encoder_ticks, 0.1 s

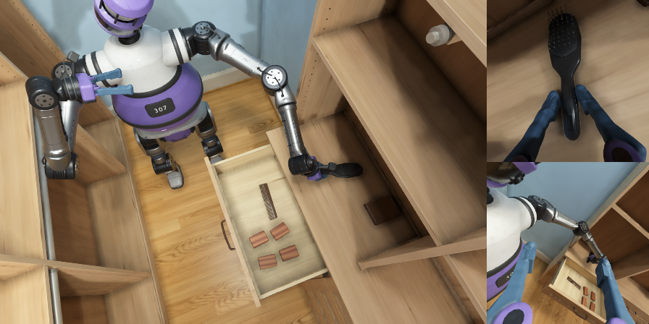R joints 75 19 -16 123 -70 86 -9, 281 -45 1400, -13 93 -36, 92 24 30, 100. L joints 86 37 -108 46 67 -80 -84, 636 538 964, 2 58 -82, 98 -15 -8, 27. Torso joints 308. Camera 945 117 2107, -37 11 -92, 35 94 -3
2903,2265,1866,3447,1257,3022,1940,100,3032,2467,817,2577,2806,1136,1097,27,308

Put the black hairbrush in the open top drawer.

2904,2265,1866,3447,1257,3022,1941,100,3035,2468,818,2579,2806,1132,1097,0,308
